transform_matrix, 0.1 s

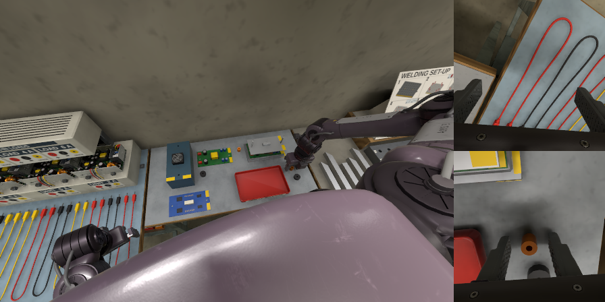R 322 -464 16, 0 0 -100, -23 -97 0, 44. L 278 289 132, 10 15 -98, -18 97 13, 110. Base. Camera 116 -29 747, 49 -21 -85, -39 -92 0
right matrix: 0.974 -0.226 -0.003 0.322 -0.226 -0.974 -0.001 -0.464 -0.003 0.002 -1.000 0.016; gripper: 0.044
left matrix: -0.978 -0.181 0.103 0.278 -0.164 0.974 0.155 0.289 -0.129 0.135 -0.983 0.132; gripper: 0.110
base: 0.000 0.000 0.000

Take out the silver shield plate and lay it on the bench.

right matrix: 0.974 -0.227 -0.003 0.322 -0.227 -0.974 -0.002 -0.463 -0.002 0.003 -1.000 0.017; gripper: 0.057
left matrix: -0.978 -0.181 0.103 0.278 -0.164 0.974 0.154 0.289 -0.128 0.134 -0.983 0.132
